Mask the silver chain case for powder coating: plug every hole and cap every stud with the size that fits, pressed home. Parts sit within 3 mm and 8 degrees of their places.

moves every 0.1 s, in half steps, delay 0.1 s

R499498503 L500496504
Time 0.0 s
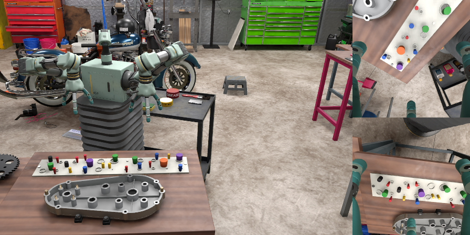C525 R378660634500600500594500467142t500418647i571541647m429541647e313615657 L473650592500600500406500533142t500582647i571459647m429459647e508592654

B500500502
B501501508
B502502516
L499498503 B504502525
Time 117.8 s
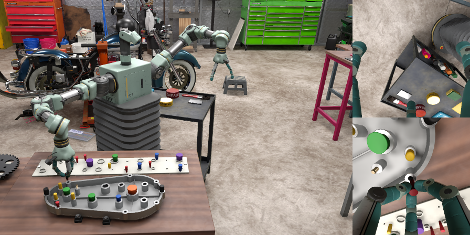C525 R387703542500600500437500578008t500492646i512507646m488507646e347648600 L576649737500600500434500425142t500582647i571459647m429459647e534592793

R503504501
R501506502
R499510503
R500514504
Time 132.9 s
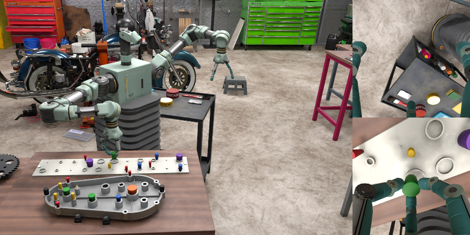C525 R429708597500600500437500578024t500479646i518510647m485509647e359651594 L576650737500600500434500425142t500582647i571459647m429459647e534592793

R501464370m508496496
R503474363
R502486361
R502492361
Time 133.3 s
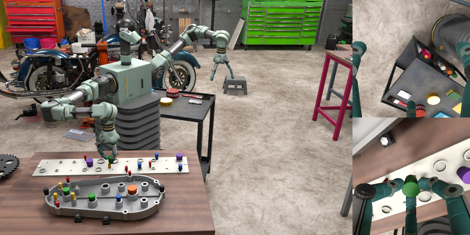C525 R430702574500600501437500578023t500479646i518510646m485508646e361649593 L576650737500600500434500425142t500582647i571459647m429459647e534592793

R500496361
R501496363
R500498374
R502498390
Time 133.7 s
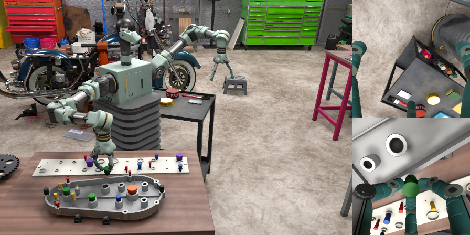C525 R430701550500600501437499578023t500479646i518510646m485508646e370649589 L576650737500600500434500425142t500582647i571459647m429459647e533592793

R501504423
R500508453
R499506479
R498502494
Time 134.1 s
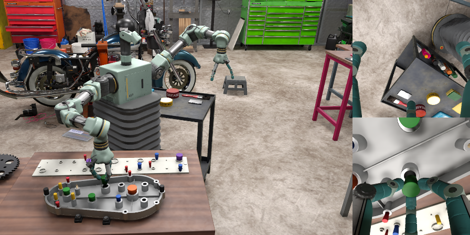C525 R430703537500600501437500578023t500479646i518510646m485508646e380648587 L577650737500600500434500425142t500582647i571459647m429459647e533592793

hold
hold
hold
hold
hold
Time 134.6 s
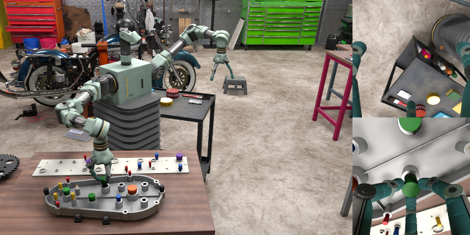C525 R430703536500600500437500578023t500479646i518510646m485508646e380649586 L576650737500600500434500425142t500582647i571459647m429459647e533592793

R501496504
hold
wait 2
R500500504
R500504506
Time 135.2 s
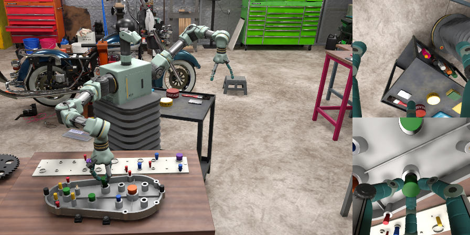C525 R430703536500600500437500578023t500479646i518510646m485508646e380649586 L576650737500600500434500425142t500582647i571459647m429459647e533592793

R500506506
R500508504
R500512504
R500516504
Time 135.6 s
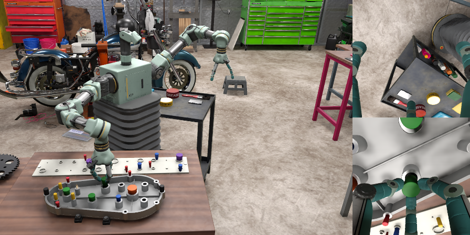C525 R431704537500600500437500578023t500479646i518510646m485508646e380649586 L576650737500600500434500425142t500582647i571459647m429459647e533592793

R499512503
Ri493494496m507496497
hold
hold
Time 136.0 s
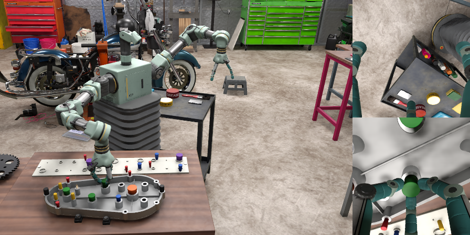C525 R431707537500600500437500578023t500479646i518510646m485508646e380650586 L576650737500600500434500425142t500582647i571459647m429459647e533592793

R500508504t500509496i489493494m510494495
R499518503t500517492i480488488m520489488
R499524503t500525486i470483479m529483479
R499522503t500525486i470482478m530483478
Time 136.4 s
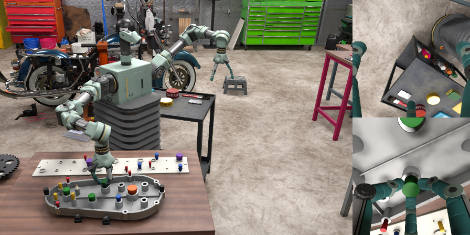C525 R431708537500600500437500578022t500479646i517509646m485508646e380651587 L576650737500600500434500425142t500582647i571459647m429459647e533592793

R499534503m529483479
R498544501
R498546501i470483479m529483478
R498538501
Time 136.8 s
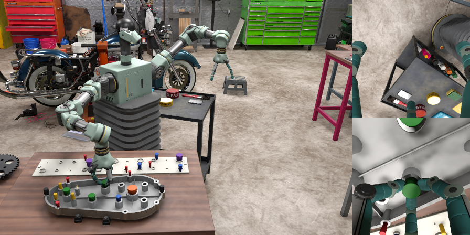C525 R431709537501600499437502578020t500481645i517509645m486508645e380652587 L576650738500600500434500425142t500582647i571459647m429459647e534592793

R498516501
R498492501
R498488501
hold
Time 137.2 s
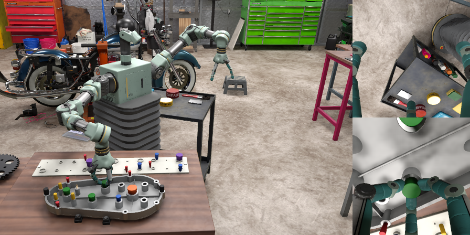C525 R431709537500600499437501578020t500481644i517510645m487508645e381652586 L577650737500600500434500425142t500582647i571459647m429459647e534592793

R497490503
hold
hold
R499494503t500518491i476486485m524486484
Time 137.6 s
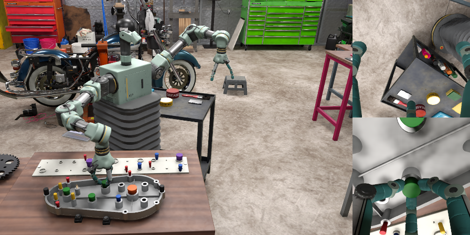C525 R431709537500600500437500578021t500481645i517510645m486508645e380651586 L576650737500600500434500425142t500582647i571459647m429459647e533592793

R499496503t500506497i491495496m509495496
Rt500499500i501500500m499500500
R499492503t500498500i502501500m498501500
R500476504t500498500i502502500m498501500
R498460511
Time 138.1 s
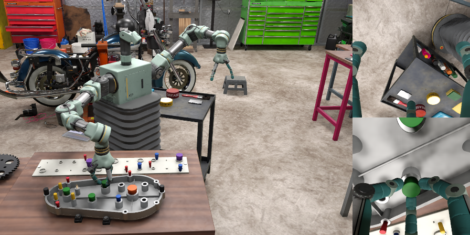C525 R431708537500600500437500578026t500478645i519511646m484509646e380651587 L576650737500600500434500425142t500582647i571459647m429459647e533592794

R494456543m500501499
R488468577i501500500m496503500
R484482606t500499500m495503500
R482492620t500498501i502501501
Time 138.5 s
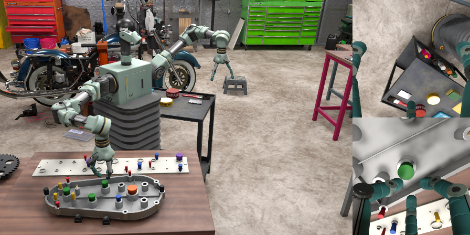C525 R430702544500600499437501578029t500477645i520512646m482511646e375649588 L577650737500600500434500425142t500582647i571459647m429459647e533592793

R482500624t500497501m497501501
R484504625
R486512623
R487518620
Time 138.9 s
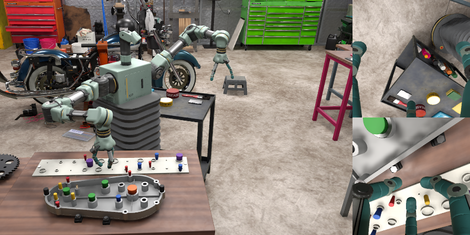C525 R427702565500600499437501578035t500475646i522513647m478513647e363649592 L576650737500600500434500425142t500582647i571459647m429459647e533592793

R485528610
R486534595
R490540565
R494540541
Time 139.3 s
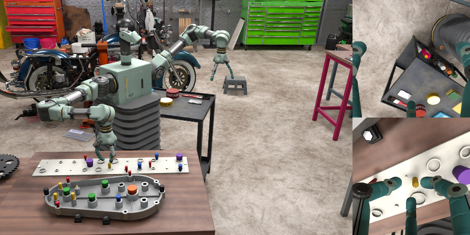C525 R425708583500600499437501578035t500474646i522513647m478513647e356650595 L576650737500600500434500425142t500582647i571459647m429459647e534592793

R496528518
hold
hold
hold
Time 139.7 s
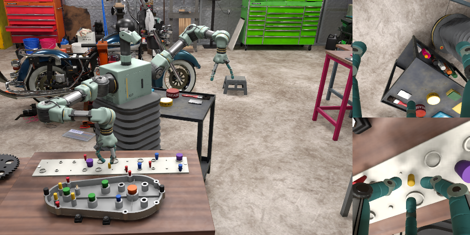C525 R425712587500600500437500578035t500474646i522513647m478513647e355651596 L576650737500600500434500425142t500582647i571459647m429459647e534592793

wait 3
R498498501
hold
hold
R498512501t500504501i496497500m505497500
R498524501
R498530501t500505500i495497500m505497500
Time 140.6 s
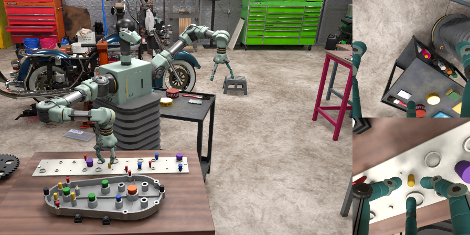C525 R425713587500600500437500578034t500475646i521512647m478512647e355652596 L576650737500600500434500425142t500582647i571459647m429459647e534592793

R498524501t500506500i495498500m505497500
Rt500506500i495498500m505497500
R499504503t500505500i495497500m505497500
R499500503t500506500i495497500m505497500
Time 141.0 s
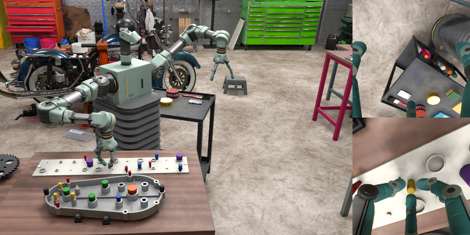C525 R425718586500600500437500578020t500482647i516509647m485509647e355653596 L576650737500600500434500425142t500582647i571459647m429459647e534592793

Rt500506500i495497500m505497500
Rt500506500i495497500m505497500
R498496501t500502499i497498498m504498498
R498486501t500505497i492495495m508495495
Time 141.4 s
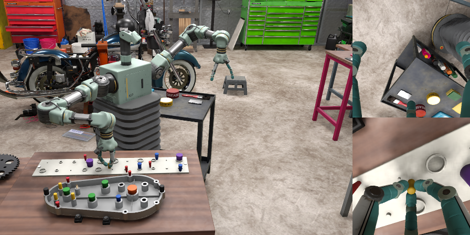C525 R425718587500600500437500578011t500487648i512507648m488507648e355653596 L576650737500600500434500425142t500582647i571459647m429459647e534592793

R497470497t500507495i490494493m510494493
R490448484i491495495m509495495
R482432464
R469426435i492495496
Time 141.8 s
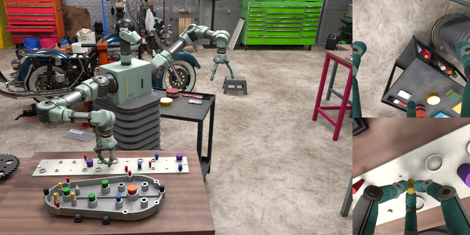C525 R424714586500600500437500578009t500487647i511506646m489506647e354652596 L576650737500600500434500425142t500582647i571459647m429459647e534592793

R461432412
R453446396
R448458387
R446470383
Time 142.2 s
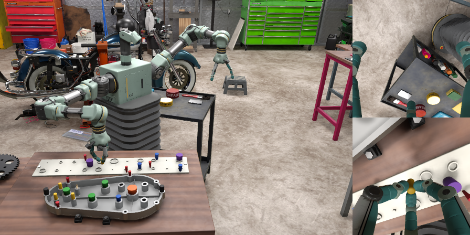C525 R418702572500600500437500578009t500487646i511506647m489506647e352649597 L576650737500600500434500425142t500582647i571459647m429459647e534592793

R446476382e521490488 Le502500495
R447484381e531490484
R448488383
R452494392
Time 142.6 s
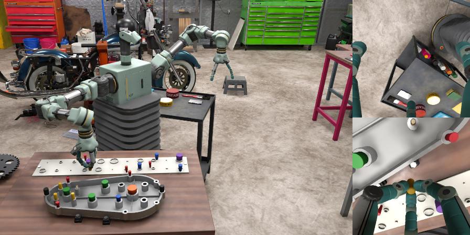C525 R409698551501600501437500578009t500487646i511506647m489506647e355647596 L576650737500600500434500425142t500582647i571459647m429459647e534592793

R457498407
R469504433
R481508460
R492506484
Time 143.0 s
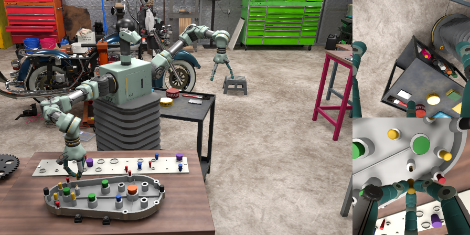C525 R401698534501600501437500578009t500487646i511506647m489506647e362647592 L576650737500600500434500425142t500582647i571459647m429459647e534592793

hold
R499498503
hold
hold
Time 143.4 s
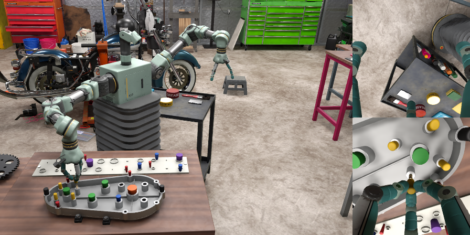C525 R400699531500600500437500578009t500487646i511506647m489506647e363647592 L576650737500600500434500425142t500582647i571459647m429459647e534592793

hold
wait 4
R500502506
R501506508
R501510508t500506498i492495495m509496495
